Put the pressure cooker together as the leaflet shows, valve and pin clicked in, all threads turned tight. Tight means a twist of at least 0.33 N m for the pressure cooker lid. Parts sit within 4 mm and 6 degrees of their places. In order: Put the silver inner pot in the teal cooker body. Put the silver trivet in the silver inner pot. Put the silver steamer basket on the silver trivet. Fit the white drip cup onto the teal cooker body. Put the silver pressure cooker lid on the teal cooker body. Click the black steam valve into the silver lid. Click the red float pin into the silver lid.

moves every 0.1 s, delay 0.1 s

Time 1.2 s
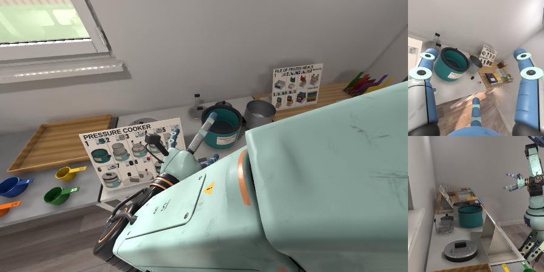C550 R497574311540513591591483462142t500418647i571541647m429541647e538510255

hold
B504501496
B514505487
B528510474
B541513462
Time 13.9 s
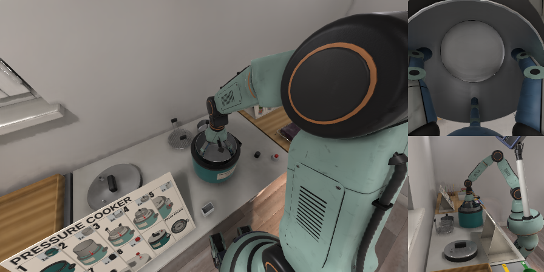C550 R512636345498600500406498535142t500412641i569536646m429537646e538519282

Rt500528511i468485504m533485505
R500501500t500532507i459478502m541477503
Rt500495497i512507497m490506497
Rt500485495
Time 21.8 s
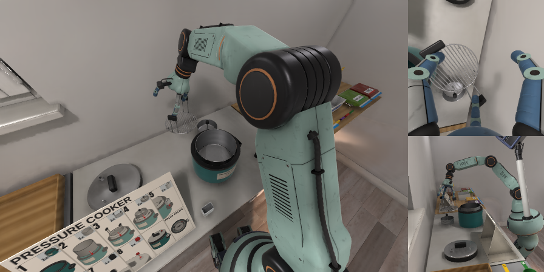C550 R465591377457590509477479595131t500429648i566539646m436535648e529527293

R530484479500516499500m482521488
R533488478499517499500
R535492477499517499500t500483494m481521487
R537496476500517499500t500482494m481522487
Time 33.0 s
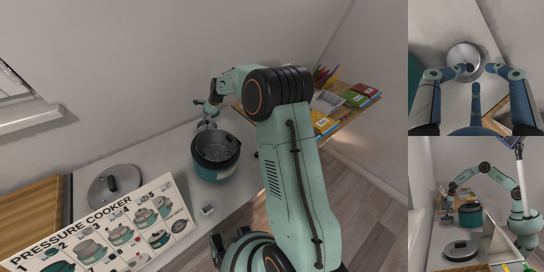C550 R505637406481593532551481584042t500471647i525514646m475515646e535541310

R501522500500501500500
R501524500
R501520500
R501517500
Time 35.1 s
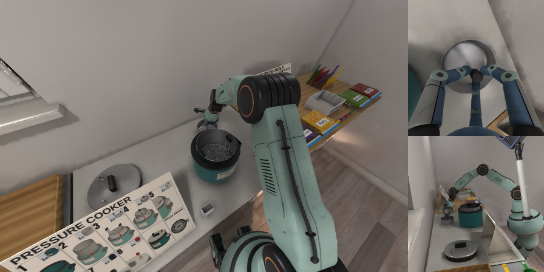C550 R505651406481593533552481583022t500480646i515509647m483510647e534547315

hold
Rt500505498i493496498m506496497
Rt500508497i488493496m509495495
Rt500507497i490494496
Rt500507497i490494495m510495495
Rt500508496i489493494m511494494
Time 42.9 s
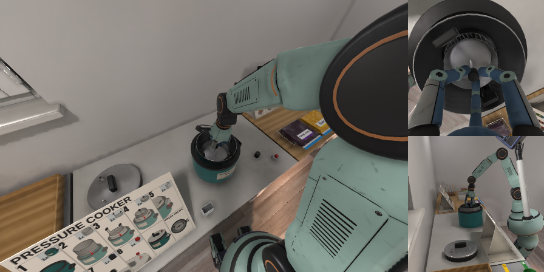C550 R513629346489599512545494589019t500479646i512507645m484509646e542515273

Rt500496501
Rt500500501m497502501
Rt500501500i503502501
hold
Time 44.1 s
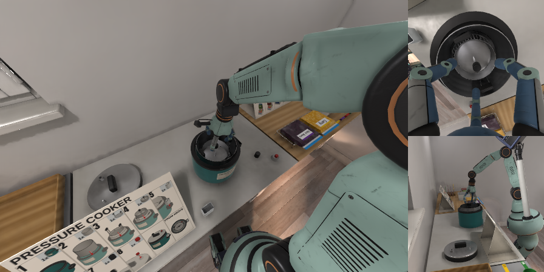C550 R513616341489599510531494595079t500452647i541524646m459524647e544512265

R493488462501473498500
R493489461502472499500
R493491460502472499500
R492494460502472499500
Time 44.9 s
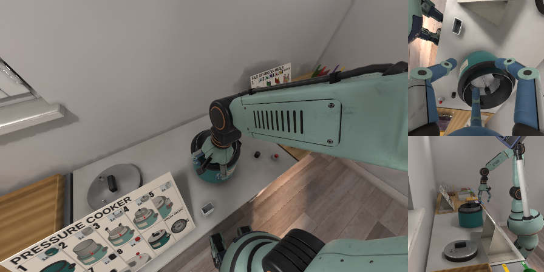C550 R506611308488599506451489586080t500452647i542524646m459524647e556508241

R494522470496474497500
R495528476494474496500
R496531481492474494500
R496533485490474493500
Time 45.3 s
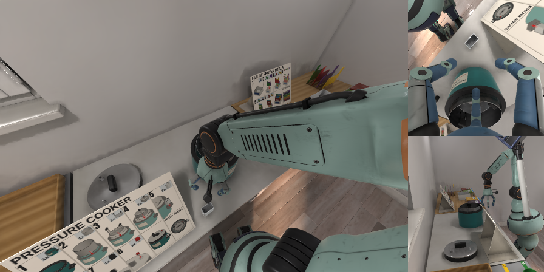C550 R504622295494600496421498561080t500452647i542524646m459524647e555509245

R496534489489475494500
R497535492489475495500
R498535494489476496500
R499533496489478497500
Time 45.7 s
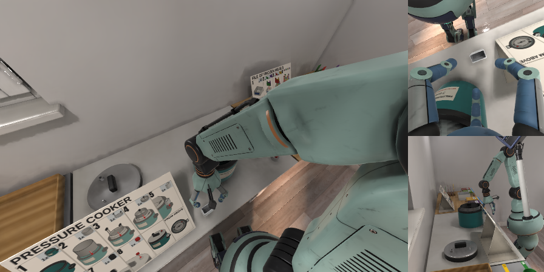C550 R503637290508598480404513526080t500452647i542524646m459524647e542511261

R499530498490480498500
R499522499493486500500
R500513499496491500500
R501506499
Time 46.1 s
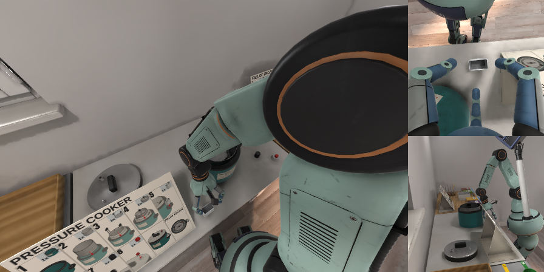C550 R503648289517594471401517498080t500452647i542524646m459524647e529517274

hold
hold
hold
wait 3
R496511501500497500500
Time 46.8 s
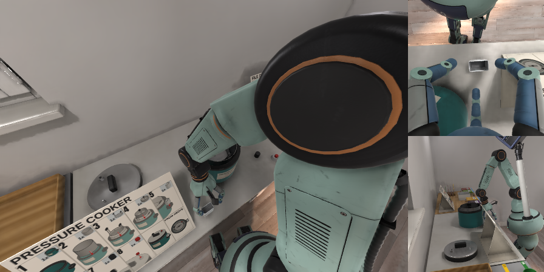C550 R503649289518594471402517496080t500452647i542524646m459524647e527518276

R492522501500495500500
R492524501
R496521501500498501500
R500518501
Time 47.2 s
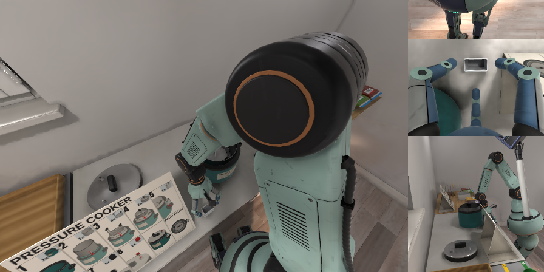C550 R500657289519594471402517492080t500452647i542524646m459524647e522522280

R501516500
R500510500
hold
hold
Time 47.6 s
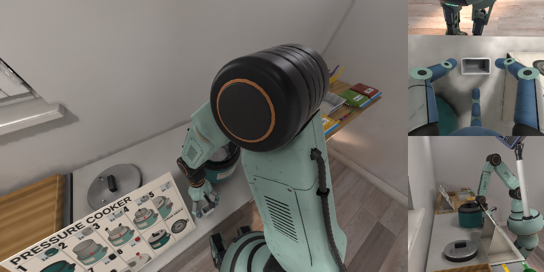C550 R500663290519594471402517491080t500452647i542524646m459524647e518526285

hold
hold
Rt500506500i495497500m505497500
Rt500512500i490494500m510494500
Rt500512500i490494500m510494500
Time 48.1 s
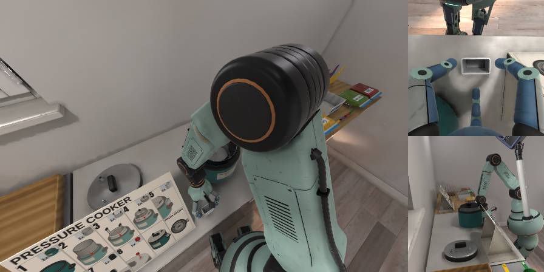C550 R500663290519594471402517491078t500453647i541523646m459524647e518526285

Rt500503499i495497499m505497499
Rt500503500i497498500m503498500
Rt500504499i495498499m505497499
Rt500510498i489494497m511494497
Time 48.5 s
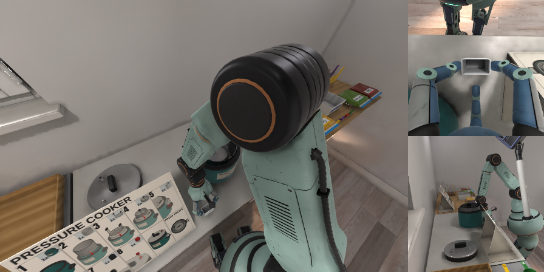C550 R500663290519594471402517491059t500462646i532518646m468518646e518526285

Rt500514496i483490494m516491494
Ri486489495m512493496
Rt500511498i490488497m505497499
Rt500508498i495489498m497502502
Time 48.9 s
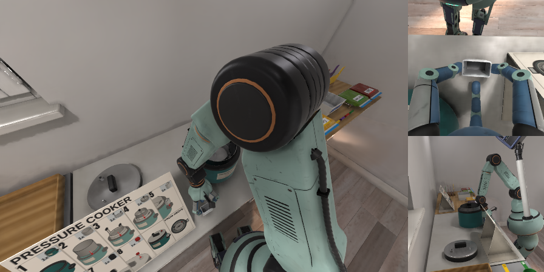C550 R500663290519594471402517491043t500466646i527521645m482510642e518526285

Rt500506499i498490499m493504503
Rt500504499i499491499m493504502
R501498500t500503500i500493500m493504502
R502488499500502500500i499495500
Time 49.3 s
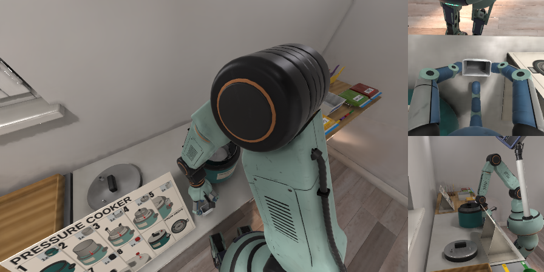C550 R500663290519594471402516491048t500465646i529519646m478513644e518526285

R505476499500505500500t500503499i499496499m496502501
R510466498500508499500i498497499
R516462497500511499500t500502499m498501501
R525461496500514500500i498497500m498501501
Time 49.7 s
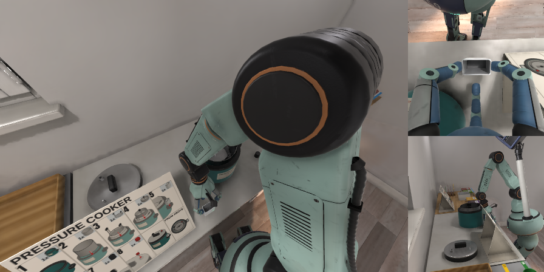C550 R502654289517594470401517497053t500465647i532519647m473516645e525520279

R533462495500515500500t500503499i496496499m501500500
R539465496499515499500t500504499i495495498m502499499
R543469497499515499500
R545473500500516499500i496496499
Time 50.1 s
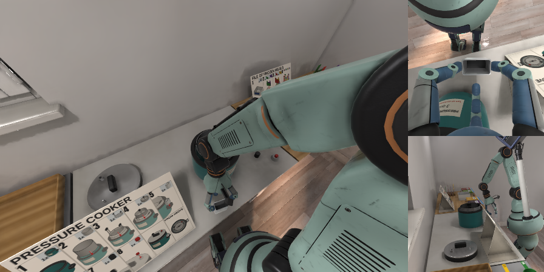C550 R516637287510594468403516519053t500465646i531519647m473516646e542511263

R547476502500516499500i496495499
R547480504499515499500t500505499m501499500
R547483508499514499500
R547487514500514499500
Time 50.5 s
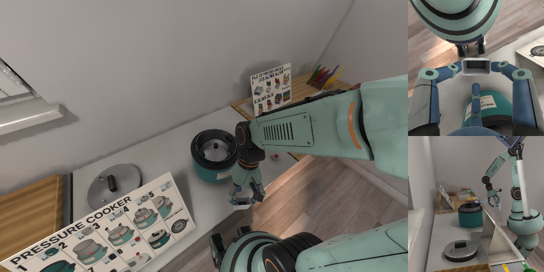C550 R535626288501594466410516541052t500465646i531519646m474515645e549509247

R547490518500514499500t500504499i497495499m499500500
R546493524499514498500t500503500i497496500m498501501
R544496530499515498500i498496500
R538500535500514498500t500502500m498502501
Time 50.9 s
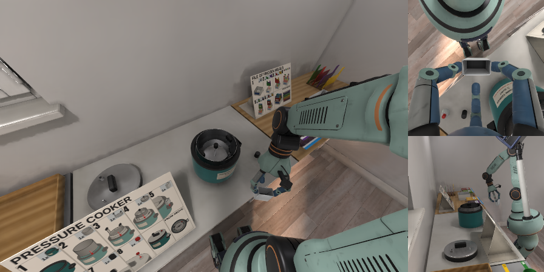C550 R555621295493594466421516560052t500465646i531519647m474515645e547509250

R531502537500513499500i498497499
R522504537500512499500
R516505538500512499500m499501500
R510507543500512499500
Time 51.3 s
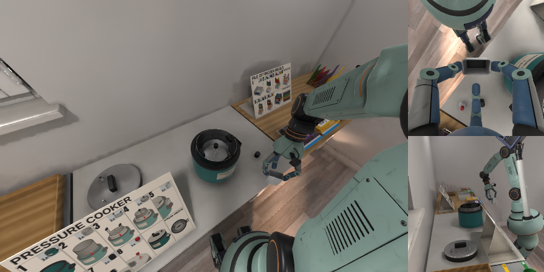C550 R568622309487594468435517574054t500465647i532519647m472516646e551511265

R506508549500514499500m499500500
R500509552501515499500
R495509553501516499500i498498500
R489508552501516500500
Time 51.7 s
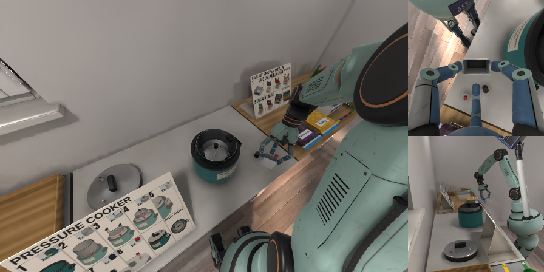C550 R571624330482594470452518586054t500465647i532519647m471517646e557518281

R486508550501515500500t500502499
R482508549501515500500
R480508547501515500500
R479507543501514500500t500501500
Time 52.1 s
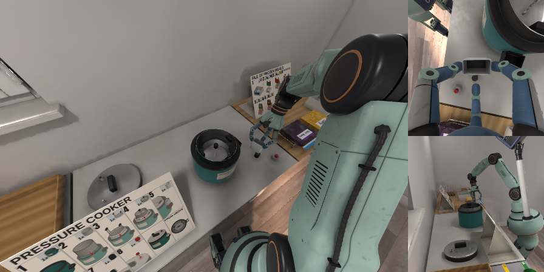C550 R564628354475594476476518595055t500465647i532519647m471517646e559528298

R480507537501512500500t500502500i497497499
R482507528501510500500i497496499m501500500
R486506520501508501500
R492504511i498497499
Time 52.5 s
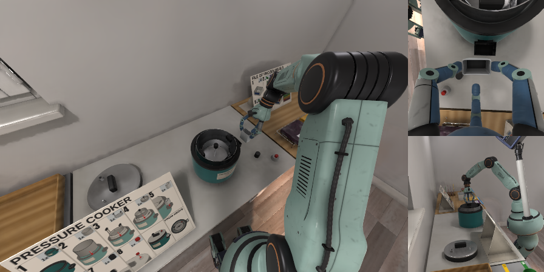C550 R556631368472594480492518598054t500465647i531519647m471517646e558534305

hold
Rm499500500
hold
hold
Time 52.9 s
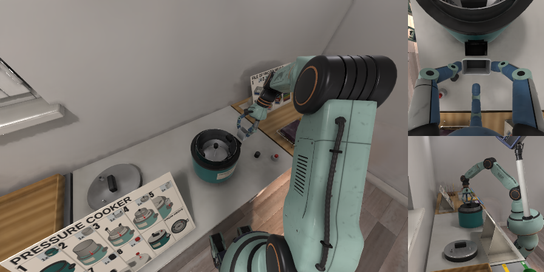C550 R555631370471594482494517598054t500465647i531519647m472517646e558535306

Ri499498500
hold
hold
R497500497500500505500
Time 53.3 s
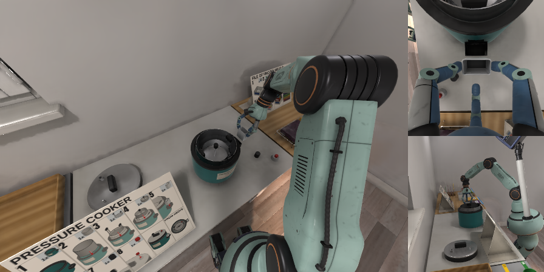C550 R555631370471594482494517598055t500465647i532519647m471517646e558535306

R493500494499500510500
R491501492499500514500
R491502491499500515500
R492503493500500512500
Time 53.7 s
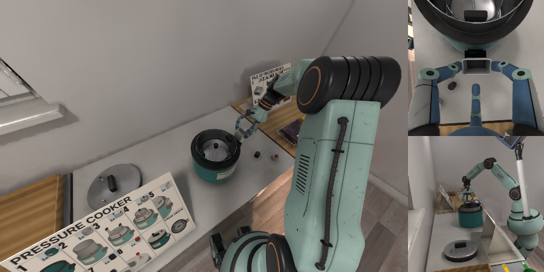C550 R551631368456588481491517598055t500465647i532519647m471517646e560535306

R494503495500500507500
R497504497499500504500
R499505499
R500506500
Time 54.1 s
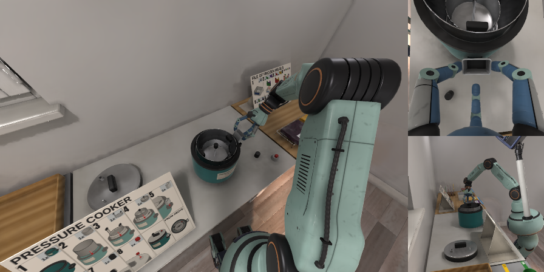C550 R549633366448583480489516598055t500465647i532519647m471517646e562536307

R500506500
R502504500
R503502500
R503501499500500498500
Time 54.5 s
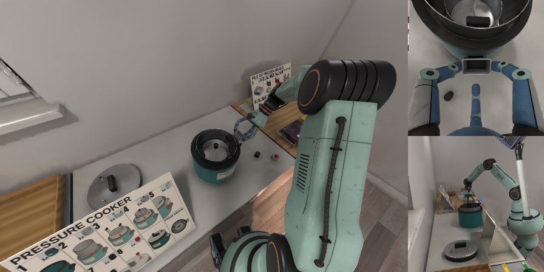C550 R550635366448583480489517598055t500465647i532519647m471517646e563537307

R502500499501500496500
R498499499501499491500
R494500499501499487500
R492501499500500485500
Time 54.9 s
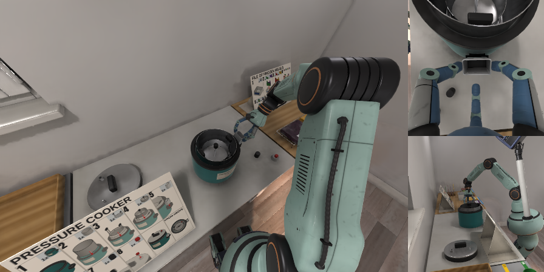C550 R550635365456588481490516598055t500465647i532519647m471517646e561536306

R492502500500500485500
R495506500500500490500
R497508500
R499509501
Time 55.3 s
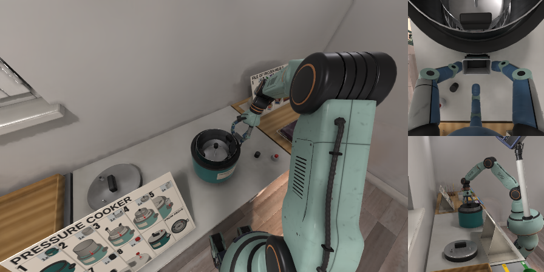C550 R548637365472594481493518598055t500465647i532519647m471517646e555533304

R499509501
R499509500
R500507500
hold
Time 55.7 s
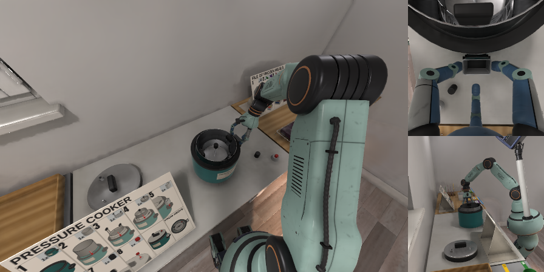C550 R547641366472594481493518598055t500465647i532519647m471517646e555535306

R500501500
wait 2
Rt500501500i499499500
Rt500499500i500499500
Rt500498500i502501500m498501500
Rt500496500i504502500m496502500
Rt500489500i509505500m490506500
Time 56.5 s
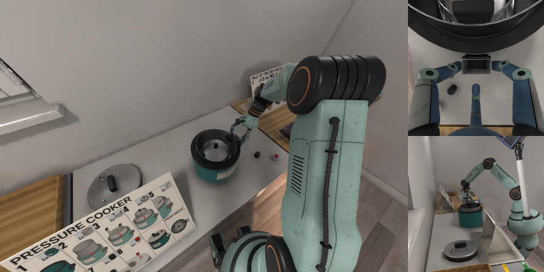C550 R547641366472594481493518598057t500463647i533520647m470517646e555535306

Ri507504500
Rt500494499i504502499
Rm497502500
hold
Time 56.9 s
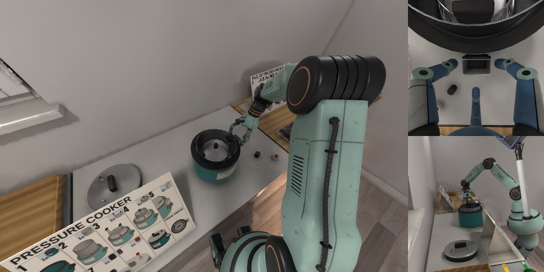C550 R547642366472594481493518598076t500454646i540523646m461522646e555535306

hold
R500488500
R500475500501500500500
R497464500505499499500
R492460499509499499500
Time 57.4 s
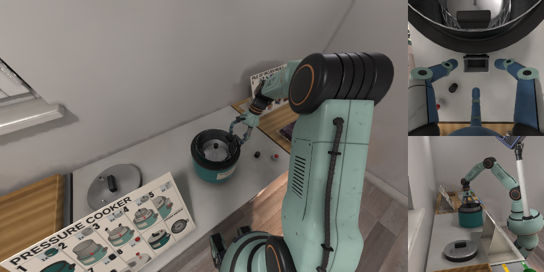C550 R547636366472594482493517598076t500454646i540523646m461523646e555533304

R486459498513499499500
R481463497516499499500
R475468496518499500500
R470473495519499501500
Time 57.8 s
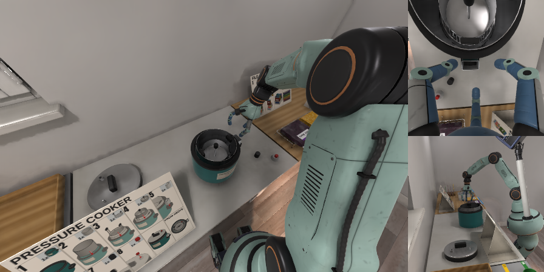C550 R542619365473596499492499600076t500454646i540523646m461523646e551521289

R463478494518498501500
R457482492515498502500
R451487491510497502500
R448491489505496502500
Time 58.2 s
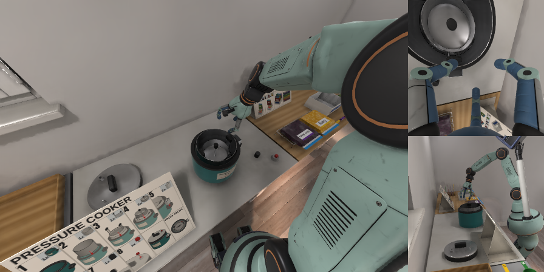C550 R526609364472593523490473596076t500454646i540523646m461523646e547513271

R447497488501496501500
R447500488500496501500
R447504487500495501500
R447506485500495501500
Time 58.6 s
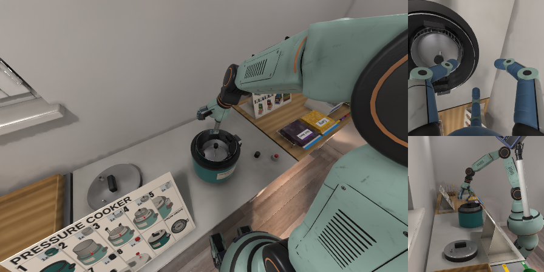C550 R500607358469592526484468594076t500454646i540523646m461523646e543513268

R448508484499495501500
R449510484499495501500
R449512483500495501500
R450513482500495501500
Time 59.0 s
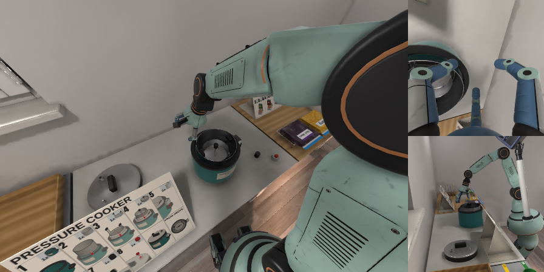C550 R477611351467591523478469592076t500454646i540523646m461523646e537515271

R451513482500495501500
R451515481500495500500
R451516480500496500500
R452516479500496501500
